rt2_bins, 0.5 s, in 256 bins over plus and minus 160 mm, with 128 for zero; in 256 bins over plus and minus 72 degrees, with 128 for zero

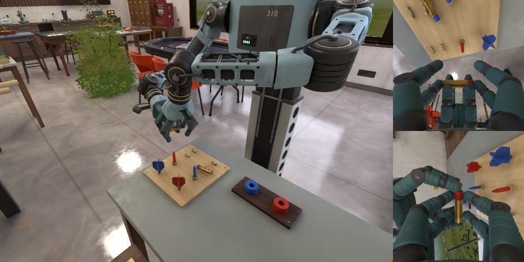R 488 -62 145, 24 90 -37, -9 -36 -93, 11, tips 19 -13 131, 19 14 131, -19 14 131, -19 -14 131. L 494 -36 145, -8 -30 -95, 96 -27 0, 46, tips 19 31 131, 19 -31 131, -19 -33 131, -19 33 131. Base. Camera 828 403 487, -59 -61 -53, -71 70 -2

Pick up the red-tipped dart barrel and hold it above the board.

0 128 128 128 128 128 128 255 128 143 122 128 110 118 128 110 118 128 146 118 128 128 128 128 128 128 150 128 128 128 128 128 128 128 130 127 128 126 128 128 128 128
